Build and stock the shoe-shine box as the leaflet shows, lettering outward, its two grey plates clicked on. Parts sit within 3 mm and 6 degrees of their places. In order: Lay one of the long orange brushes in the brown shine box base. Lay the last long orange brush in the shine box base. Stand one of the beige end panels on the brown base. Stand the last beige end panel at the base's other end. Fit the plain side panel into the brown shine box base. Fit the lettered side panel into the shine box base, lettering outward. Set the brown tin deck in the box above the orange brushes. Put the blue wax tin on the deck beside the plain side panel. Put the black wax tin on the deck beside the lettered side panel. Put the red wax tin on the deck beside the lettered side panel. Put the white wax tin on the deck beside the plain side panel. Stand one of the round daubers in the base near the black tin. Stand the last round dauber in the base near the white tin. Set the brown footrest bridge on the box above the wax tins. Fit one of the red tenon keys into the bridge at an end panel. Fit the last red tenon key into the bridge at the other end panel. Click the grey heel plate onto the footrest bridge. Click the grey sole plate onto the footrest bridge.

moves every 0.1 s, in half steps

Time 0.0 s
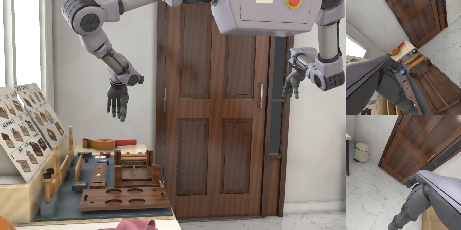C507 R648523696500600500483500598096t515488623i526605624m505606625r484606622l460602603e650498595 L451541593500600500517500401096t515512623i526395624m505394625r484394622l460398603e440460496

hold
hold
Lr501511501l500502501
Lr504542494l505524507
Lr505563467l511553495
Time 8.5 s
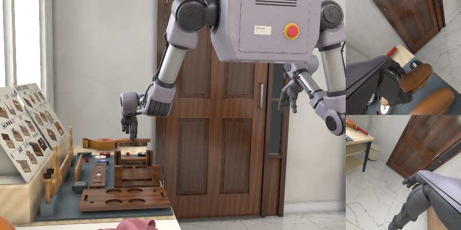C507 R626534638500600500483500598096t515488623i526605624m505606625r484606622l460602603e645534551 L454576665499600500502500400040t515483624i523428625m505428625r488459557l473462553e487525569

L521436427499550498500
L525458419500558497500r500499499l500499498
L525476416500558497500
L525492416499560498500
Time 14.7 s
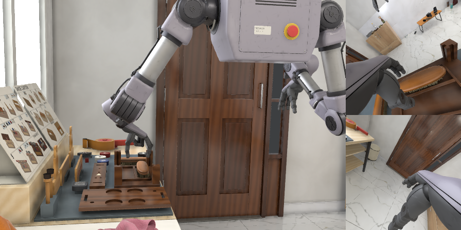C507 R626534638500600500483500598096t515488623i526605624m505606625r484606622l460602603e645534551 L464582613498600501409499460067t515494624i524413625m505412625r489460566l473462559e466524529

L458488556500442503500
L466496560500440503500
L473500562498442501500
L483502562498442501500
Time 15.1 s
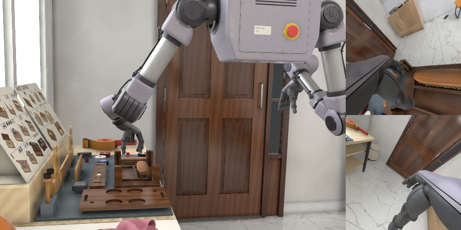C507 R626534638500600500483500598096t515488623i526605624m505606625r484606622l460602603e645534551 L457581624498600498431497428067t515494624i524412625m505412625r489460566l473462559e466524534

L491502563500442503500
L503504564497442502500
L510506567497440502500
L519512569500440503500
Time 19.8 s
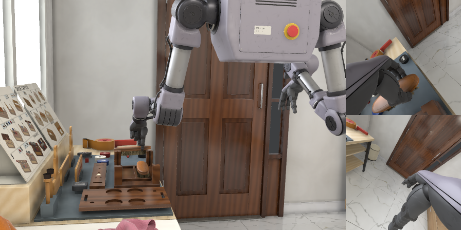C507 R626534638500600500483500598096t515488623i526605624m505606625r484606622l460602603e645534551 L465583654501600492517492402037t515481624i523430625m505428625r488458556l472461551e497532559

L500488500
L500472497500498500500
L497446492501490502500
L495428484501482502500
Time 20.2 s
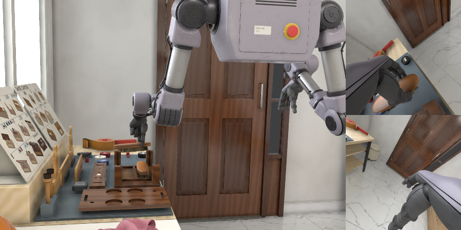C507 R626534638500600500483500598096t515488623i526605624m505606625r484606622l460602603e645534551 L465577653501600493520492402037t515481624i523430625m505428625r488458556l472461551e497532557

L491424469498466501500
L485436456498450501500
L486458450498442501500
L485476446498440501500
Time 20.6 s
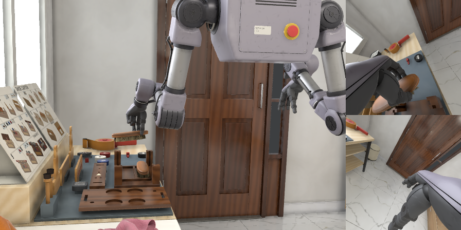C507 R626534638500600500483500598096t515488623i526605624m505606625r484606622l460602603e645534551 L463564645503600493551493414037t515481624i523430625m505428625r488458556l472461551e499534553

L485494446497440502500
L483506447497440502500
L485514448497440502500
L483522447496440501500
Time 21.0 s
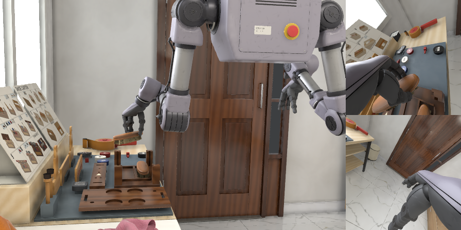C507 R626534638500600500483500598096t515488623i526605624m505606625r484606622l460602603e645534551 L459564633505600494583493445037t515481624i523430625m505428625r488458556l472461551e503535548

L483530447497440500500
L483538447498442501500
L484550444497440502500
L485558448496442501500
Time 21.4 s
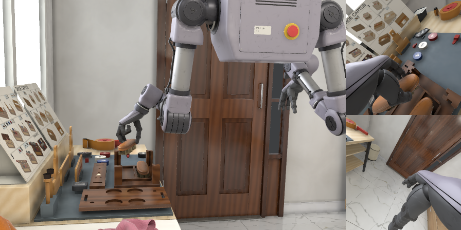C507 R626534638500600500483500598096t515488623i526605624m505606625r484606622l460602603e645534551 L456572621507600495599492488037t515481624i523430625m505428625r488458556l472461551e504536544

L488566459497452500500
L490570465497462500500
L494554479498478501500
L498534494
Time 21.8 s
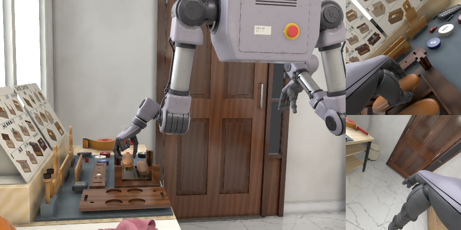C507 R626534638500600500483500598096t515488623i526605624m505606625r484606622l460602603e645534551 L453586614508600496598492516037t515481624i523430625m505428625r488458556l472461551e503536542

L501514502
L500504500
hold
hold
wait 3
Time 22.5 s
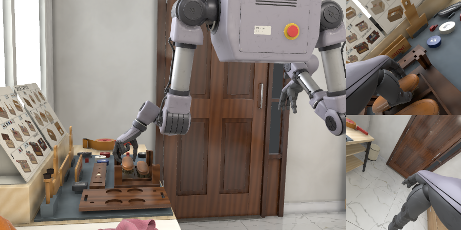C507 R626534638500600500483500598096t515488623i526605624m505606625r484606622l460602603e645534551 L453588614508600496598493517037t515481624i523430625m505428625r488458556l472461551e503536542

L500502500500500497500
L499506498499500496500
L496508498
L497510500499500498500
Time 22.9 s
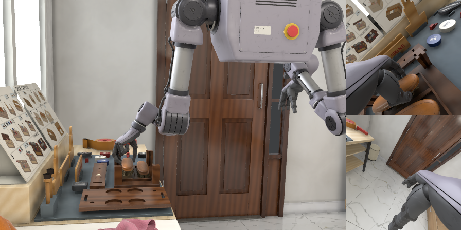C507 R626534638500600500483500598096t515488623i526605624m505606625r484606622l460602603e645534551 L453590613510599496598491517037t515481624i523430625m505428625r488458556l472461551e502536542

L500510500
L500512500
L500512500
L501512502
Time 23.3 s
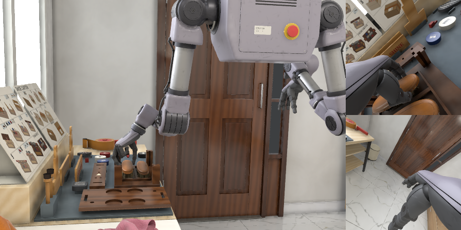C507 R626534638500600500483500598096t515488623i526605624m505606625r484606622l460602603e645534551 L453592613510599496598490517037t515481624i523430625m505428625r488458556l472461551e502536543

L501510502
L500506500
hold
hold
L502502499
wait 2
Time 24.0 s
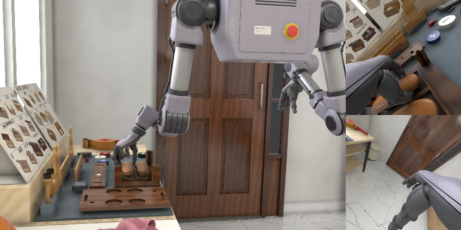C507 R626534638500600500483500598096t515488623i526605624m505606625r484606622l460602603e645534551 L453593613510599496598491517037t515481624i523430625m505428625r488458556l472461551e502536543

Lt504472492i499514496m500515494r500499499l500499500
Lt504478495i499511497m500512496
Lt503482497i499509498m500510497
L500502500t502484497i499507498m500508497
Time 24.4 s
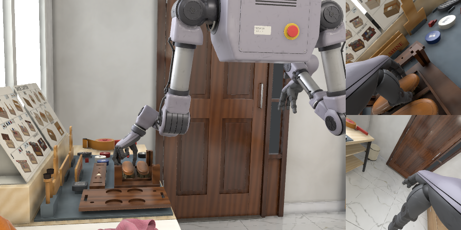C507 R626534638500600500483500598096t515488623i526605624m505606625r484606622l460602603e645534551 L453593613510599496598491517038t516482625i523430625m505429625r488457556l472460551e502536543

Lt501486498i500506499m500507498
Lt500488498i500505499m500506498
Lt500489498m500505498
Li500504500m500505499
Lt500490499m500504499
hold
Lt500493499i500503499m500503499
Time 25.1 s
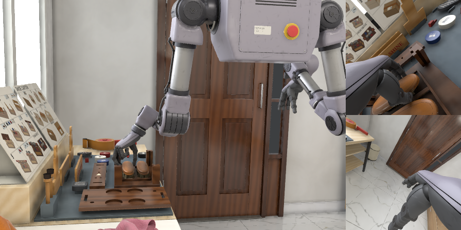C507 R626534638500600500483500598096t515488623i526605624m505606625r484606622l460602603e645534551 L453593613510599496598491517039t516483625i523430626m505428625r488457556l472460551e502536543

Lt500497500i500501500m500501500
L500500500t500500499i500499500m500499500
Lt500501500
Li500499500m500499500
Lt500501500i500499500m500499500
Lt500501500i500498500m500498500
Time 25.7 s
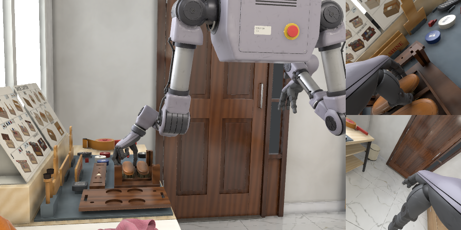C507 R626534638500600500483500598096t515488623i526605624m505606625r484606622l460602603e645534551 L453593613510599496598490517043t516485624i523428626m505427625r488457556l472460551e502536543

hold
Lt500499500i500497500m500498500r500501503l500501502
L500498500t500498500i500497500r500503506l500501504
L500494500r500503507l500501504
L500486500t499498500r500501505l500501504
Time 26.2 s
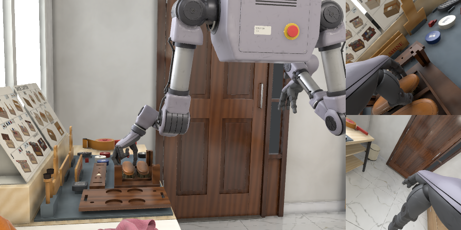C507 R626534638500600500483500598096t515488623i526605624m505606625r484606622l460602603e645534551 L453593613510599496598490517045t516484624i523424626m505424625r489460561l473461554e502536543

L500474500r500500503l500501504
L499464498r500500502l500501503
L500458500r500500502
L500458500l500500501
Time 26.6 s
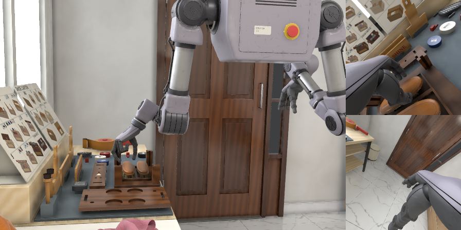C507 R626534638500600500483500598096t515488623i526605624m505606625r484606622l460602603e645534551 L453586613510599496598490517044t515483624i523424626m505424625r489460565l473462558e502536542

L500470500r500500501l500500501
L500482500
L500492500
hold
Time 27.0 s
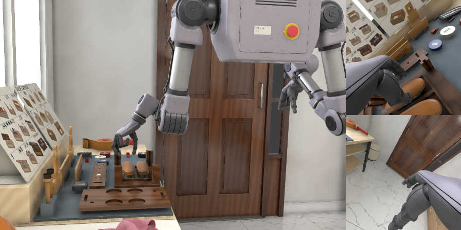C507 R626534638500600500483500598096t515488623i526605624m505606625r484606622l460602603e645534551 L453581613510599496598490517044t515483624i523424626m505424625r489460565l473462559e501536543

hold
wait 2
L495494507500502500500
L487488516501506502500
L472478530502512503500
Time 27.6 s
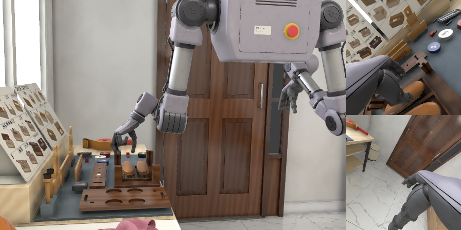C507 R626534638500600500483500598096t515488623i526605624m505606625r484606622l460602603e645534551 L451579616510599496599491513044t515483624i523424626m505424625r489460565l473462559e500536544

L460468542502518503500
L448458554501522504500
L443452560502526506500
L440450566504528505500
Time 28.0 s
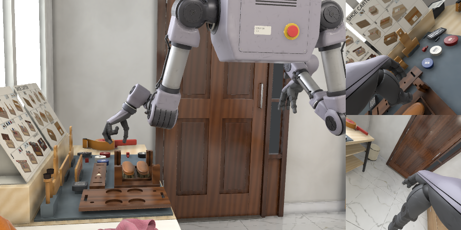C507 R626534638500600500483500598096t515488623i526605624m505606625r484606622l460602603e645534551 L440570628506600496600494495044t515483624i523424626m505424625r489460565l473462559e492533551

L439450564504528505500
L439448564505528506500
L440450563507526505500
L447456555505522503500
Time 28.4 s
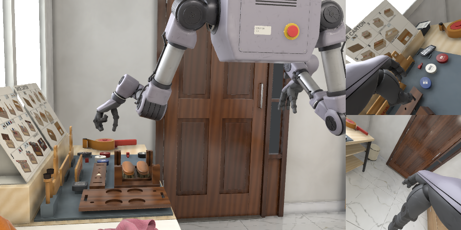C507 R626534638500600500483500598096t515488623i526605624m505606625r484606622l460602603e645534551 L426559642502600498597498475044t515483624i523424626m505424625r489460565l473462559e482527561

L455462546504520505500
L469474532502514503500
L484486518503508500500
L492494509
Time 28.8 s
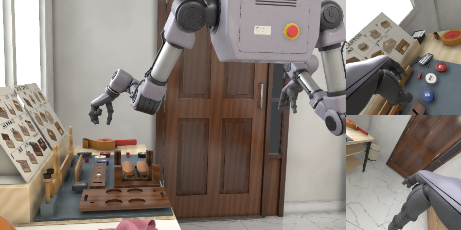C507 R626534638500600500483500598096t515488623i526605624m505606625r484606622l460602603e645534551 L420554648500600500594500466044t515483624i523424626m505424625r489460565l473462559e478522567

L497498502501502502500
L500500500
L502502499500500500500
hold
L500500500
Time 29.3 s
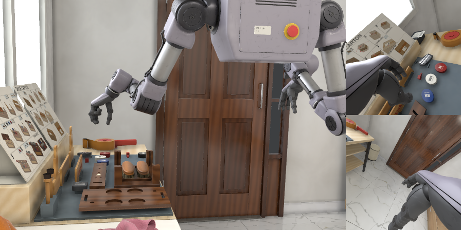C507 R626534638500600500483500598096t515488623i526605624m505606625r484606622l460602603e645534551 L420554649500600500594500466044t515483624i523424626m505424625r489460565l473462559e477522567

B499499503
B496498513
B492496528
B488493542
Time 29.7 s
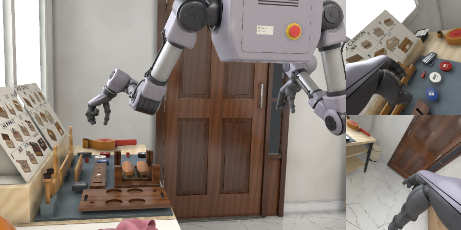C507 R623534639500600500479500598096t515488623i526605624m505606625r484606622l460602603e645534553 L417554641500600500595500470044t515483624i523424626m505424625r489460565l473462559e477522562

B484490553
B482488562
B481488568
B480487572
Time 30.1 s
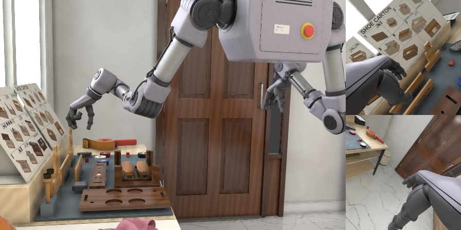C507 R609534641500600500461500592096t515488623i526605624m505606625r484606622l460602603e646534560 L406554605500600500599500487044t515483624i523424626m505424625r489460565l473462559e479522538

B479487572
B480487569
B483489562
B485491552
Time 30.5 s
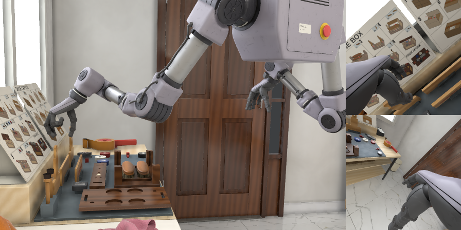C507 R592535639500600500443500582096t515488623i526605624m505606625r484606622l460602603e646534568 L401554562500600500600500509044t515483624i523424626m505424625r489460565l473462559e487522512

B488493540
B492495529
B497497514
hold
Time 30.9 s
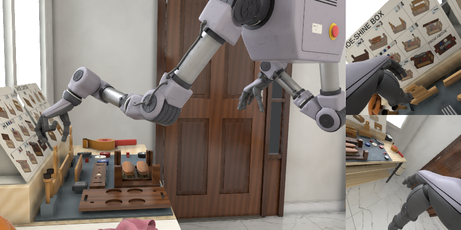C507 R585534638500600500436500576096t515488623i526605624m505606625r484606622l460602603e645534572 L402554543500600500598500518044t515483624i523424626m505424625r489460565l473462559e492522501

hold
hold
hold
hold
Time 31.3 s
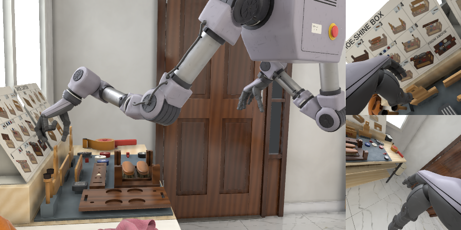C507 R585534638500600500436500577096t515488623i526605624m505606625r484606622l460602603e645534572 L402554544500600500598500517044t515483624i523424626m505424625r489460565l473462559e492522502

L501504502t500499500i500502500
L501508502t500496500m500501500
L503508500t500492499i500505499m500503499r500500498l500500498
Lt500499500i500500499m500501500r500500501l500501500
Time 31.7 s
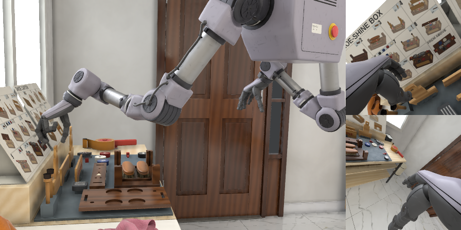C507 R585534638500600500436500577096t515488623i526605624m505606625r484606622l460602603e645534572 L402555544500600500598500517036t515478624i523428625m505426625r489460565l473462558e493522502

L500500500i500499500r500500501l500500501
hold
hold
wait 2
L500508500t500496500i500504500m500503500
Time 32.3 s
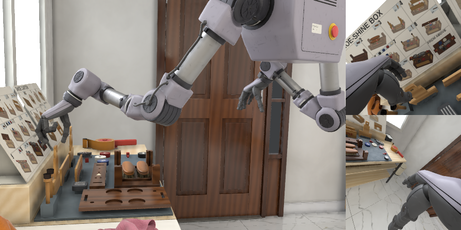C507 R585534638500600500436500577096t515488623i526605624m505606625r484606622l460602603e645534572 L402555544500600500598500517040t515480624i523425625m505426625r489460566l473462560e493522502

L500518500t500495500i499505500m500505500
L500534500t500495500i499505500
L500546500t500496500i499505500m500505500
L502548499t500496500i499506500m500504500
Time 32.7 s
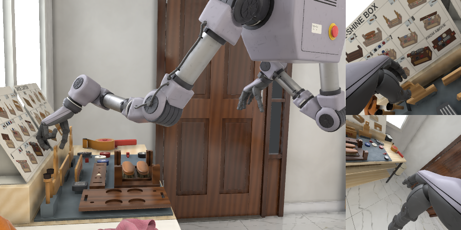C507 R585534638500600500436500577096t515488623i526605624m505606625r484606622l460602603e645534572 L402562544500600500598500518029t515475624i522431626m505431625r489460566l473462560e494523502

L502542499t500496500i499506500m500505500
L500536500t500496500i499506500m500505500
L500528500t500495500i499506500m500505500
L500516500t500496500i499506500m500505500
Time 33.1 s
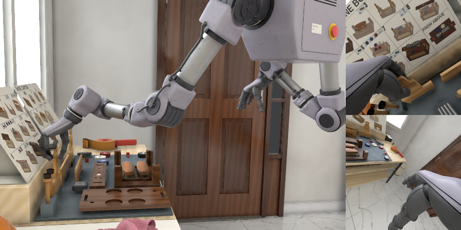C507 R585534638500600500436500577096t515488623i526605624m505606625r484606622l460602603e645534572 L402570544500600500598500517017t515470624i522439626m505437625r489460566l473462560e495524503

L500510500t500495500i499506500m500505500
Lt500495500i499506500m500505500
Lt500495500i499507499m500505500
Lt500499500i500503499m500505500
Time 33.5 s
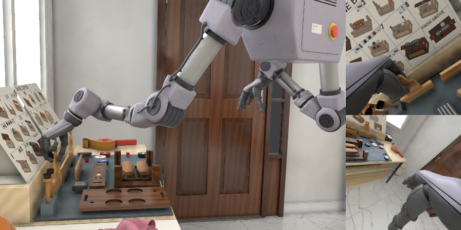C507 R585534638500600500436500577096t515488623i526605624m505606625r484606622l460602603e645534572 L402571544500600500598500517006t515465625i521445626m505443625r489460566l473462560e495524503

Li500501499m500505500
Lt500497499i500502499m500503500
Lt502483495i499508497m500504497r500500499l500500499
Lt503471488i499515494m500510493r500500497l500500497
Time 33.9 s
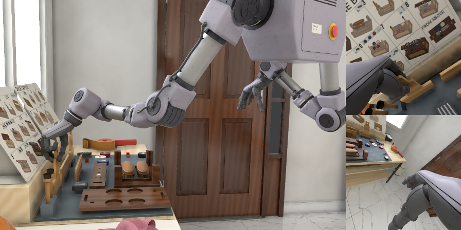C507 R585534638500600500436500577096t515488623i526605624m505606625r484606622l460602603e645534572 L402571544500600500598500517005t515466625i521446625m505446626r489460566l473462560e495524503

Lt505463482i498519492m500515491
L498498501t505465483i498520491m500515491r500500497l500500497
L498488501t505466483r500500497l500500498
L500474500499502498500m500515491l500500498
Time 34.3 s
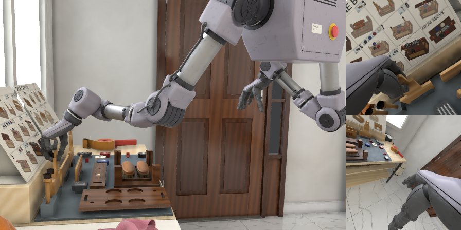C507 R585534638500600500436500577096t515488623i526605624m505606625r484606622l460602603e645534572 L402570544500600500598500518002t514463624i521447626m505446625r489460562l473462556e495524503

L507450502499506498500r500500497l500500498
L519428508500514500500
L545424521502530499500r500499497l500499498
L569428532500546500500
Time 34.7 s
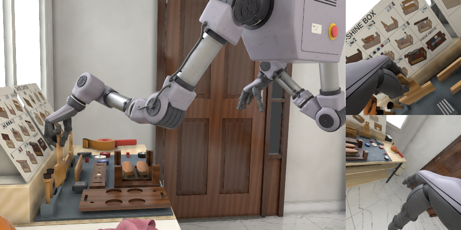C507 R585534638500600500436500577096t515488623i526605624m505606625r484606622l460602603e646534572 L407557546500600500600500505002t514463624i521447626m505446625r488459559l473462554e496525499

L584440538499556498500
L588450540500560497500r500499498l500499498
L586458541500560497500
L589466541500560497500
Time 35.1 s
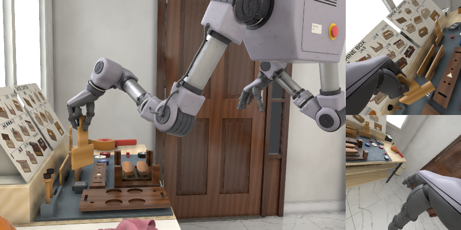C507 R585534638500600500436500577096t515488623i526605624m505606625r484606622l460602603e645534572 L426545554500600500593500463002t514463624i521447626m505446625r488458556l472460551e503529495

L592472545502562499500
L592474545502562499500
L592480542500562497500
L590486543500562497500
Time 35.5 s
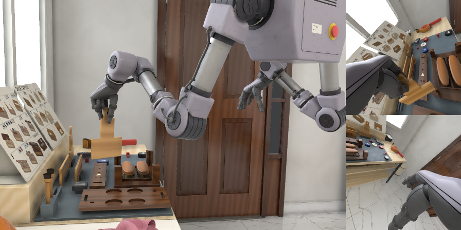C507 R585534638500600500436500577096t515488623i526605624m505606625r484606622l460602603e645534572 L446539563500600500567500426002t514463624i521447626m505446625r488458556l472460551e511532497

L590496543500562497500
L590506543502562499500
L578522537502554499500
L565536530500544497500
